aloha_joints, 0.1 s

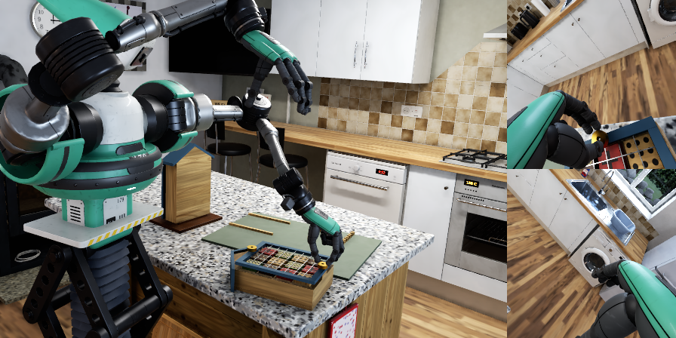R joints 121 22 -77 94 -95 101 -109, 431 7 526, 0 0 -100, 100 0 0, 96, tips 15 -12 123, 21 106 124, 4 106 125, -13 107 122, -28 104 102. L joints 99 69 -125 117 -143 54 -96, 460 295 108, 1 3 -100, -98 -21 -2, 15, tips 15 -33 125, 24 -61 125, 7 -64 127, -10 -40 66, -22 -39 60. Torso joints 401. Base. Camera 797 -815 608, -43 87 -23, 89 45 5
[1.724, 1.213, -2.179, 2.049, -2.502, 0.947, -1.683, 0.16, 0.015, -0.033, 0.125, 0.024, -0.061, 0.125, 0.007, -0.064, 0.127, -0.010, -0.040, 0.066, -0.022, -0.039, 0.060, 2.114, 0.379, -1.352, 1.632, -1.664, 1.755, -1.909, 1.00, 0.015, -0.012, 0.123, 0.021, 0.106, 0.124, 0.004, 0.106, 0.125, -0.013, 0.107, 0.122, -0.028, 0.104, 0.102, 0.401, 0.000, 0.000, 0.000]

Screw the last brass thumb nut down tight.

[1.704, 1.188, -2.159, 2.054, -2.515, 1.026, -1.571, 0.15, 0.015, -0.033, 0.125, 0.024, -0.061, 0.125, 0.006, -0.062, 0.126, -0.010, -0.041, 0.066, -0.022, -0.039, 0.060, 2.113, 0.380, -1.352, 1.632, -1.665, 1.754, -1.911, 1.00, 0.015, -0.012, 0.123, 0.021, 0.106, 0.124, 0.004, 0.106, 0.125, -0.013, 0.107, 0.122, -0.028, 0.104, 0.102, 0.401, 0.000, 0.000, 0.000]
